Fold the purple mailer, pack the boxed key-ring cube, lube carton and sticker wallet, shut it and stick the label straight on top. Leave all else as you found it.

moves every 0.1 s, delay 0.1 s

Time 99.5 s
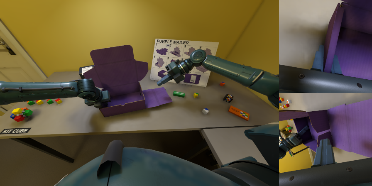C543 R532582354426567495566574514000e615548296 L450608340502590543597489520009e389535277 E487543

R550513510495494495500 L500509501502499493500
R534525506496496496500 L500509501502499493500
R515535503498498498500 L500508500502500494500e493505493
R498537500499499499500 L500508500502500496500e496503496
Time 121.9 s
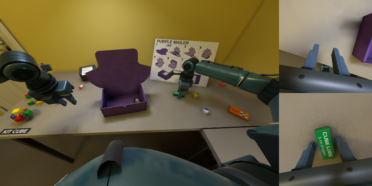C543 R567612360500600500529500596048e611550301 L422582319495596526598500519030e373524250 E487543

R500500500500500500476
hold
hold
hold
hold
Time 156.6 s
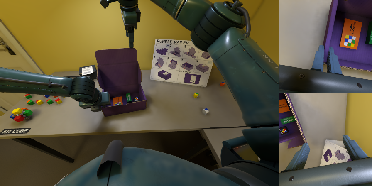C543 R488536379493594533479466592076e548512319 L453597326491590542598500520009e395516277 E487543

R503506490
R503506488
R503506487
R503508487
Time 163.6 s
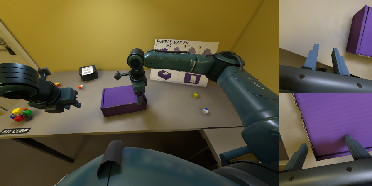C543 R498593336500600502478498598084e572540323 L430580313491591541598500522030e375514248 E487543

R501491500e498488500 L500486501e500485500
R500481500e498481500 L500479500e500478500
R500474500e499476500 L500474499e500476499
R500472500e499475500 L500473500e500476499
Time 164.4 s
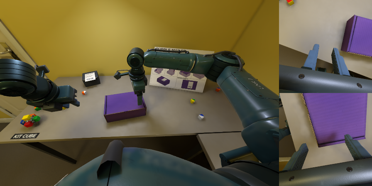C543 R498593336500600500478500598084e572540323 L430578313491591541598500522030e376514247 E487543

R500477500e500478500 L500478500e500477500
R500478500e500477500 L500478500e500477500
R500478500e500477500 L500478500e500477500
R500479500e500478500 L500479500e500478501
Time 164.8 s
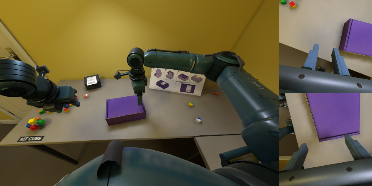C543 R498593336500600500478500598084e572540323 L430578313491591541598500522030e376514248 E487543

R500483500e500480500 L500483500e500479502
R500490500e500487500 L500490500e500486502
hold
hold
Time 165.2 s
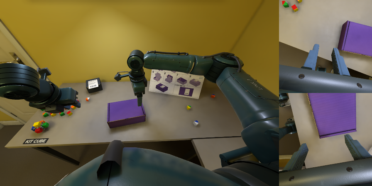C543 R498595336500600500478500598084e572542323 L430581313491591541598500522030e375514248 E487543

hold
hold
hold
R503504507499500502460 L489507510504507510510
R506509514499500505460 L478514519508513520500
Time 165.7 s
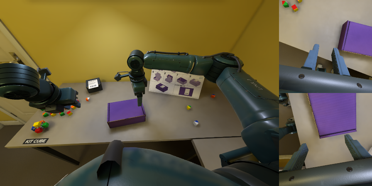C543 R498595336500600500478500598084e572542323 L430580314490590542598501521030e376515249 E487543

R507512517499500506460 L474518523510517525500e500514511
R507511517499500506460 L475516523510517525500e496523508
R507510517499500506460 L474516523511517525500e494528505
R507510517499500507460 L475516523511517525500e494531502
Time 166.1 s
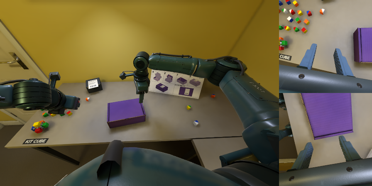C543 R501599343492600498478500598051e578545321 L419587323473577558594533500040e375522252 E487543

R507510517499500507462 L479515519510517526500e494534500
R507511516499500506500 L484514514510517525500e494535496
R507510517499500506500 L491512507511517525500e494531494
R507511517499501506500e505504498 L498512500511517525500e495531491
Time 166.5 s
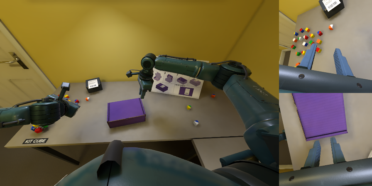C543 R504604350483598497478499598015e582549319 L411594330465555575574566487040e372536251 E487543

R507510517499501506500e507507497 L507510493511518525500e497532488
R507510516499500506500e506509496 L511509487511517525500e495531487
R507511516499500506500 L514508485511517525500e497531485
R507510516500500506500 L514509486511517525500e498527485
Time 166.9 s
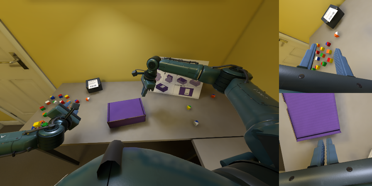C543 R507608357474596495479499598007e584552318 L414598327470531590542589484040e371549246 E487543

R504506510500500504500 L513510492510518525500e500523486
L511511503510517523500
R500500500 L502512527506511515500
L494513549502505507500
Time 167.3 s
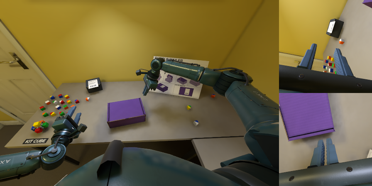C543 R509610361469595495479498598007e584553318 L418603326485510598506599491040e371556245 E487543

L490511562e512501532
L488510563498500499500e515500534
L487509564e517500534
L487510563497499498500e519503532
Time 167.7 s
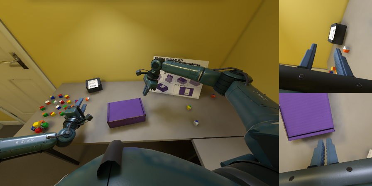C543 R509610361470595495479498598007e584553318 L414608350487510599503600491040e377557258 E487543

L488512561497499498500e523504534
L489515558496499497500
L491521552494499497500
L493527544492499496500
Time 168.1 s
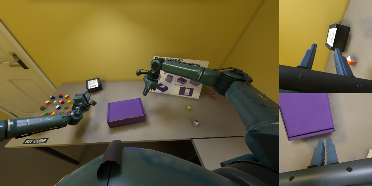C543 R509610360470595495479498598007e584553318 L409613375486514598506599487040e388560271 E487543

L494525538493500496500
L495519533495500497500
L497510521
hold
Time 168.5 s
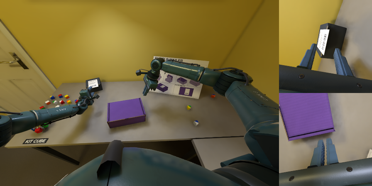C543 R509610360470595495479498598007e584553318 L407623390487523597509597478040e398566279 E487543

hold
hold
hold
L499500507
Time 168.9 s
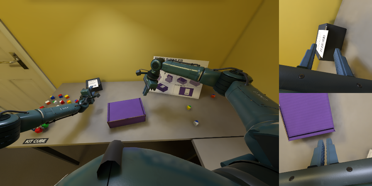C543 R509610361470595495479498598007e584553318 L407623391487523596510597478040e398566279 E487543

L498500513e513501509
L499500517
L498499516
L498500515
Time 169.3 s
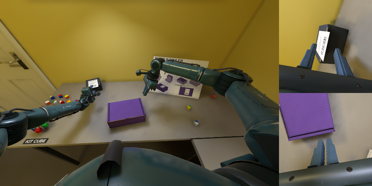C543 R509611360470595495479498598007e584553318 L406623396487523596510597478040e404568283 E487543

L498500514
L499501509
hold
hold
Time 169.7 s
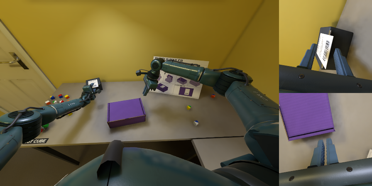C543 R509611360470595495479498598007e584553318 L405624400487523596510597478040e409570285 E487543

hold
L500499501500500500460
hold
hold
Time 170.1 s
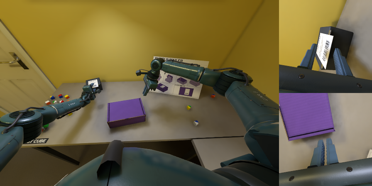C543 R509611360470595495479498598007e584553318 L405623401487523596510597478030e409570285 E487543

hold
hold
hold
hold
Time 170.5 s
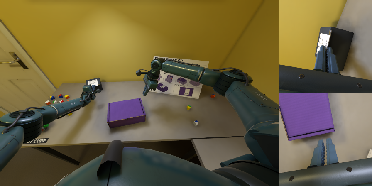C543 R509611360470595495479498598007e584553318 L405623401487523596510597478000e409570285 E487543

hold
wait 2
L500492499502500501500
L501483499505500502500
L502475495508500504500
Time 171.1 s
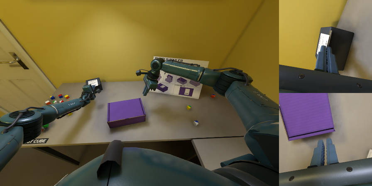C543 R509611360470595495479498598007e584553317 L405621401487521597509598480000e407568284 E487543

L503472490510500505500
L512472483510501504500e477486491
L523474477508502503500
L535479471504502502500
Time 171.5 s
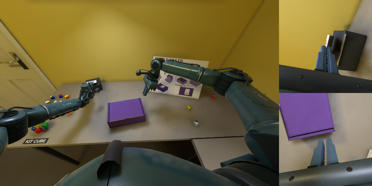C543 R509610360470595495479498598007e585553318 L409610395487508599503600493000e398563280 E487543

L541484467502503501500
L546488465500503500500e488492492
L546490465500503499500e493493496
L547492466500504500500e497495499
